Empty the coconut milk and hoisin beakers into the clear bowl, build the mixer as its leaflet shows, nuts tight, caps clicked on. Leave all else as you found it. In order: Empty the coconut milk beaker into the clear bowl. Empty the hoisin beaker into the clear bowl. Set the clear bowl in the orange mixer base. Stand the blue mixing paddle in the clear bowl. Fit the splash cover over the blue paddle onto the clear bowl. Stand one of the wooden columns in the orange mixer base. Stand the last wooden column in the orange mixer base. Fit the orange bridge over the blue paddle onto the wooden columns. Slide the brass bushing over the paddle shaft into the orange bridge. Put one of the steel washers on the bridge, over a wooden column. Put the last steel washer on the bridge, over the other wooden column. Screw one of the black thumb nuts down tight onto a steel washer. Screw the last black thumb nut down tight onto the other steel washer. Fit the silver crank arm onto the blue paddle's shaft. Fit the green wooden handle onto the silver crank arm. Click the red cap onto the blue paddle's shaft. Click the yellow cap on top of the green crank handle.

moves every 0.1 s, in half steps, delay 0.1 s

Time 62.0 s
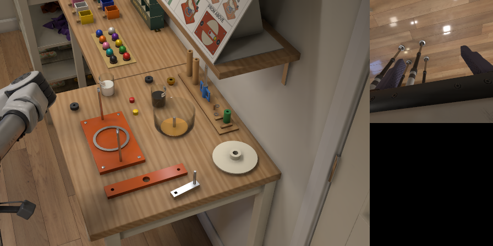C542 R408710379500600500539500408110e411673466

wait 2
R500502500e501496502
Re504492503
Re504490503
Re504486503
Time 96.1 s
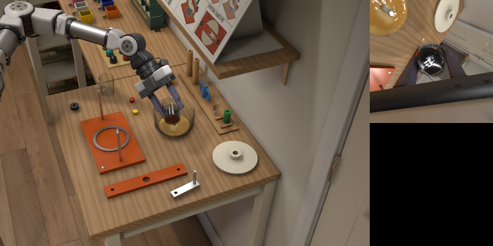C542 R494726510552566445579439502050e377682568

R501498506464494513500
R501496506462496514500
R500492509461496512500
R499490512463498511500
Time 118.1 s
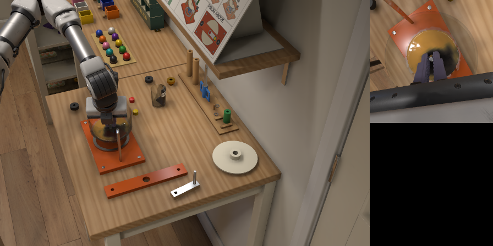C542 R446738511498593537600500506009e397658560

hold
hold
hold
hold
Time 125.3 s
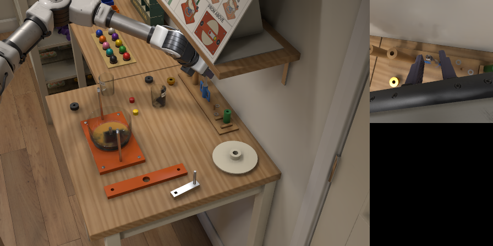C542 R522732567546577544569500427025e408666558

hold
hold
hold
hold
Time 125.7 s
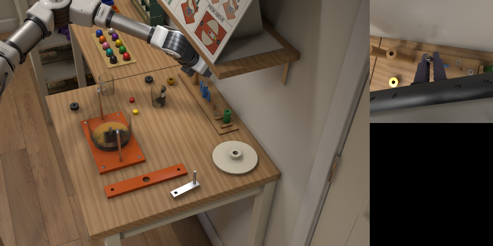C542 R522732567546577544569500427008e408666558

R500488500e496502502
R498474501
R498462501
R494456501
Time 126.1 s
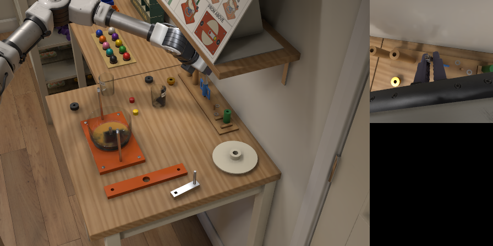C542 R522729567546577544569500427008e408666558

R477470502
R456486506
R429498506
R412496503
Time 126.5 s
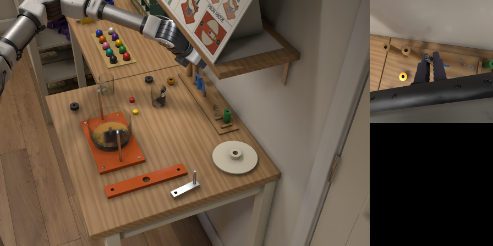C542 R515723568546577544569500427008e403661559

R411482490
R420462477
R440442460e445476502
R458428447e465488501
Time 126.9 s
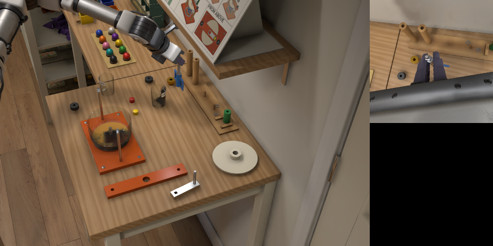C542 R497718565546577544569500427008e386655562

R470426434e483498502
R473428426e493498499
R470442417e501492497
R463460411e507506501
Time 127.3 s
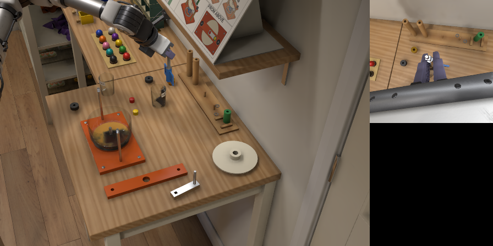C542 R490703551546577544569500427008e381654562

R459480407e512508501
R458498409e514500497
R461508421
R467512434
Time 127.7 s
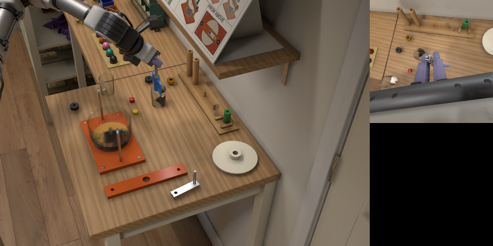C542 R481699533547577544569500427008e382654562

R478512455499500503500
R487508473
R494504487
hold
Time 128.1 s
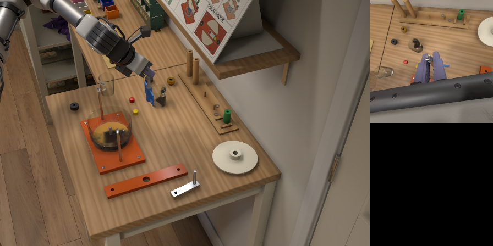C542 R477701525546577544569501427008e385652561

hold
hold
B495500500
B484500500
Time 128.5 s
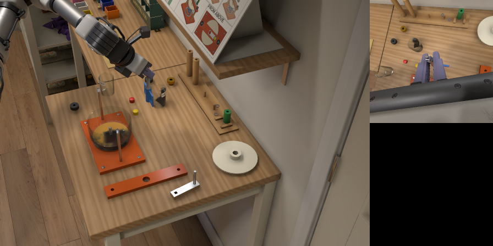C542 R477701524546577544569501427008e385652561

B468500500
B454500500
B446500500
B446500500
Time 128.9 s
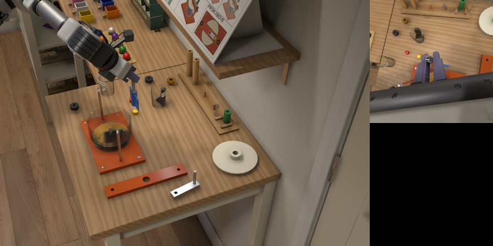C542 R464702519546577544569501427008e374652557

R500500500 B453500500
B466500500
B483500500
hold
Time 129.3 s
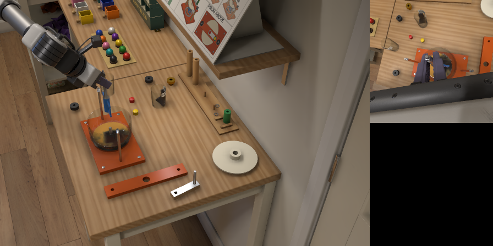C542 R446701511546577544569500427008e356652549

hold
hold
hold
hold
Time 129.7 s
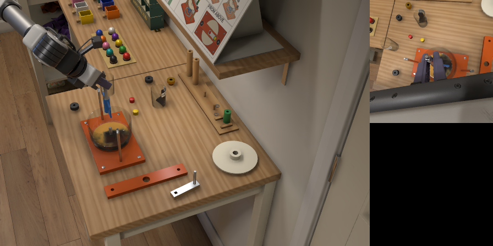C542 R447701512546577544569501427008e355652548

hold
R500514500
R500528500
R502546499
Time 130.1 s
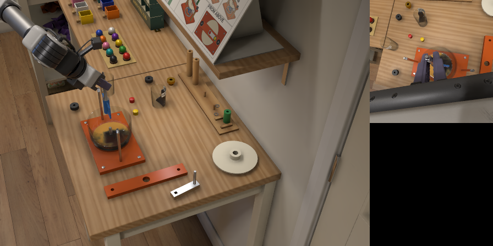C542 R447703512546577544569501427008e355652548

R502556499
R500548500
R500532500
R500514500
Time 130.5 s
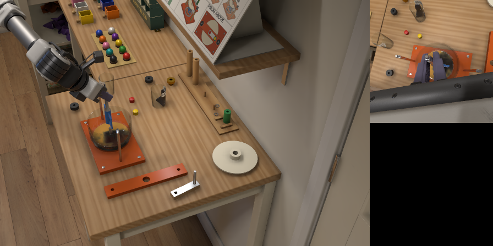C542 R447713511546577544569500427008e357656549

hold
R500500500
hold
hold
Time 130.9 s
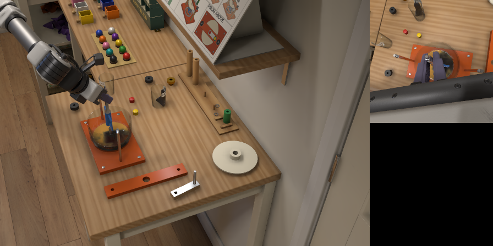C542 R447714511546577544569500427008e357657550

R502506499
R502510499499500498500
R502512499
R500510500
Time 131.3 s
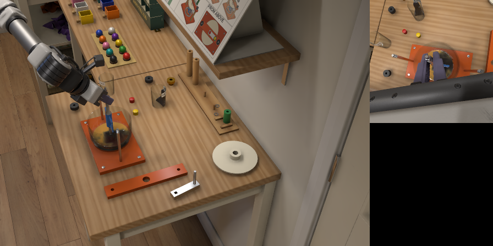C542 R447716511546577543569500427008e358657550

R500512500
R500514500
R500526500
R500538500
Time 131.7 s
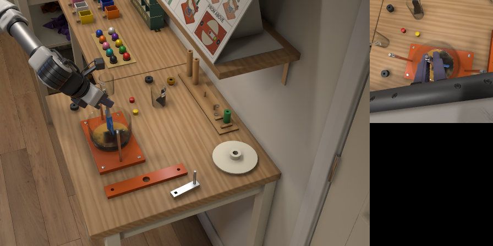C542 R448719511546577543569500427008e358659550

R500544500
R500542500e511528504
R500532500
R500520500
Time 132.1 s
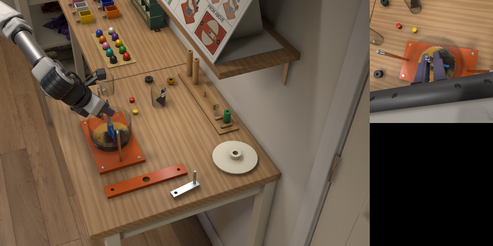C542 R448727511546577543569500427009e360663551

hold
R500502500
hold
hold
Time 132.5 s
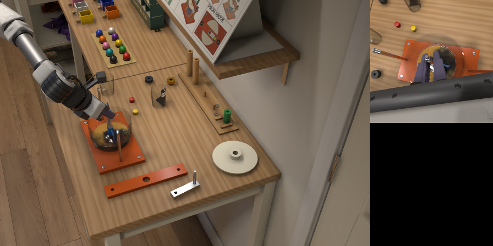C542 R448729511546577543569499427009e360665551

R500500500502500499521
hold
R500502500500500500500
hold
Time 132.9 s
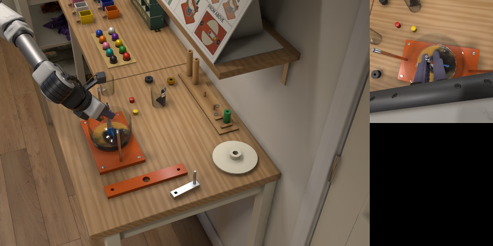C542 R448729511547577544569500427010e361665551

hold
hold
hold
hold
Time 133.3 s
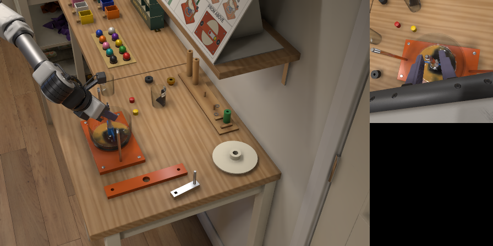C542 R448729511547577544569500427030e361665551

R493490495
R488478488
R479456479
R474438475
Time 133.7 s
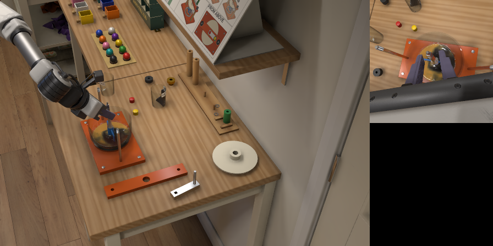C542 R446726510547577544569500427030e360663551

R481430478
R490432489
R498448496e491482495
R500468500
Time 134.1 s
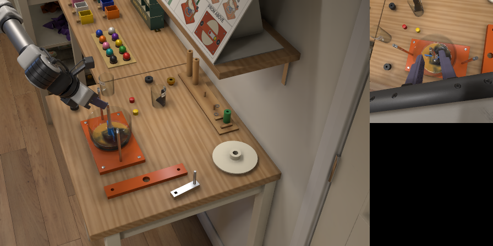C542 R442712506547577544569500427030e357656549

R501486502
hold
R500500500
hold
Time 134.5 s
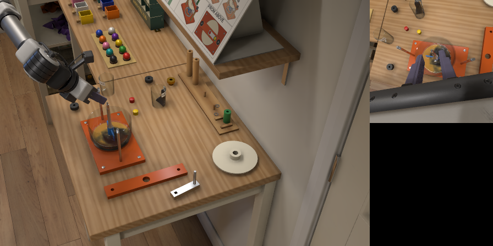C542 R442709506547577544569500427030e356655549

B502500500
B509500500
B523500500
B539500500
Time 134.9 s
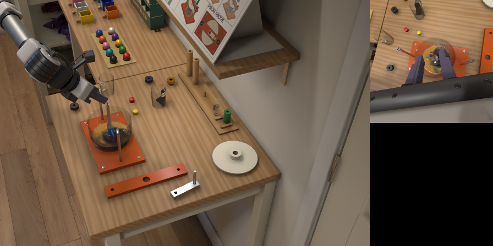C542 R444709507547577544569500427030e358655550

B551500500
B555500500
B552500500
B542500500
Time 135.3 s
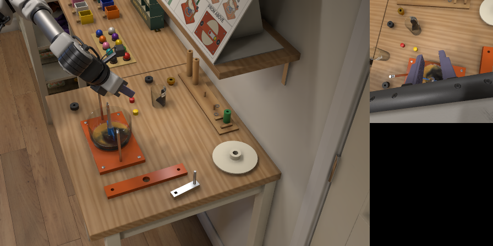C542 R464710516546577544569500427030e375655557

B527500500
hold
hold
R496496497500500500522 B500500500
